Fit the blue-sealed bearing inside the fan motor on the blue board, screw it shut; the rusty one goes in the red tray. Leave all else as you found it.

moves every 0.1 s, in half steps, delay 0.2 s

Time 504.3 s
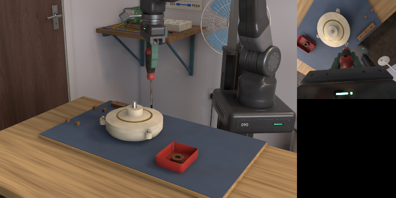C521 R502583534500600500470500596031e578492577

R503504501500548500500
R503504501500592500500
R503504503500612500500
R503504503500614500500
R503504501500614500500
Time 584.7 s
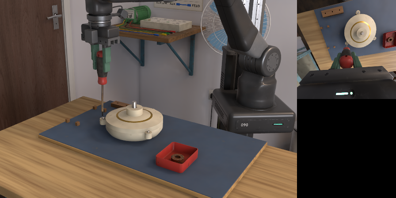C521 R465581516500600500584500446031e548514557

R500498500500386500500
R500498500500386500500
R500498500500388500500
R500498500500388500500
R500496500500388500500
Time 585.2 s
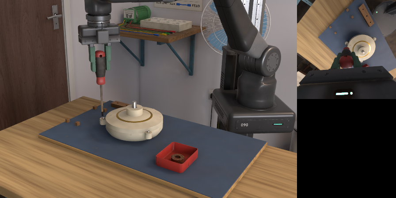C521 R464581516500600500588500548031e547515557

R501498497500388500500
R503500497500386500500
R504504499500394500500
R503508501500436500500
R501510502500478500500
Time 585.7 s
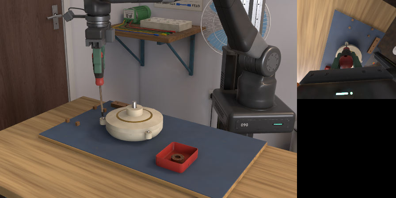C521 R464581515500600500500500600031e547515557

hold
hold
R501504504500548500500
R501504504500598500500
R501504504500616500500
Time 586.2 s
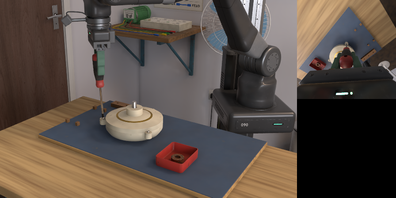C521 R464583515500600500471500596031e547515557

R503504503500618500500
R503504503501618502500
R503504503501618502500
R503504503499618503500
R503504503499618503500
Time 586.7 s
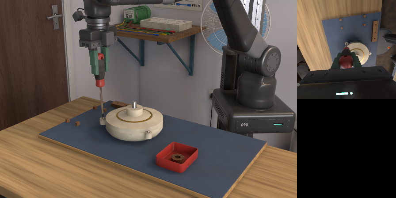C521 R464583516500600500566500575031e547515557

R503504501499618503500
R504504501499618503500
R504504501499618503500
R504504499501618502500
R502504499501618502500
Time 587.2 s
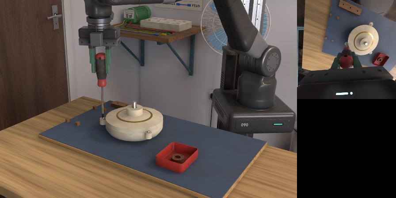C521 R465583516501600500599499487031e547515557

R502504499501618502500
R502504499501618502500
R501504497501618504500
R501504497501618504500
R500504500501620502500
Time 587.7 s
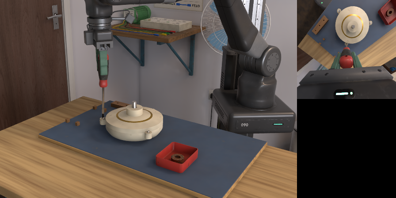C521 R466583516501600500523499403031e547515557

R498504501501620502500
R498504501501612502500
R500504500501572502500
hold
R501504502501510502500
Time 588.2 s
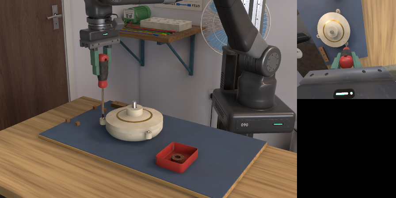C521 R465583515501600499426500433031e547515557

R501504502501506502500
R501504502501504502500
R501502502501496502500
R501498502501490502500
R501486504501492502500
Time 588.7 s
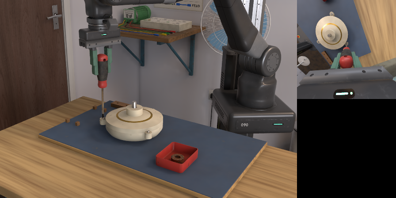C521 R465583515501600500419500441031e547515557

R501474504501490502500
R501464502501456502500
R500462500503418503500
R497472503504402505500
R493484505503398508500
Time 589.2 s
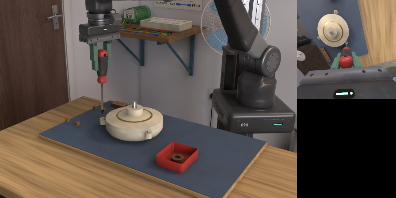C521 R465579515500600500432500427031e548514557

R491494510502398510500
R488498515500400513500
R481506524495404517500
R473514531490410520500
R465528538483430530500
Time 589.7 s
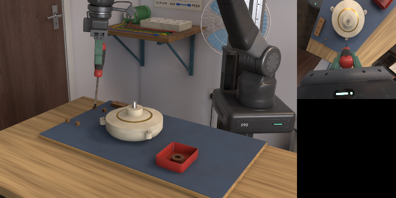C521 R463575516492600499511500401031e550511559

R457542545474450535500
R448552551468462535500
R444558552465466532500
R447560547469472526500
R456560537477480519500
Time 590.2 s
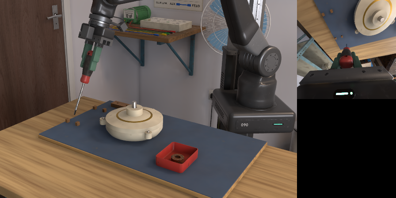C521 R451585527472591470573500432031e553504572

R475554520486488509500
R494544506
R503524501
hold
hold
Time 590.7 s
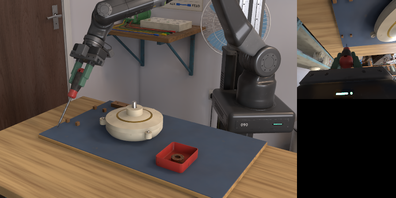C521 R441600535466579449583500444031e543509579

R502498499
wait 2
R510510511499500503506
R519526523
R524540532
R523550534503500497500
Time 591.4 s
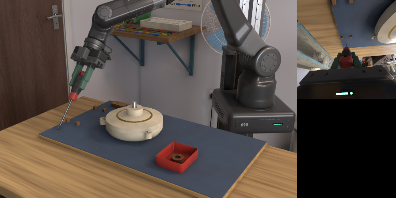C521 R442602535465579449583500444032e543509579

R522556532
R520558527
R516558522
R512554517
R510546511
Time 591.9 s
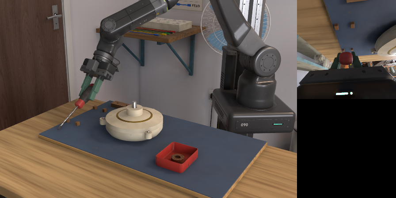C521 R448615544465579449583500444032e541510582

R507536508
R506526504
R503516503500498500512
hold
hold
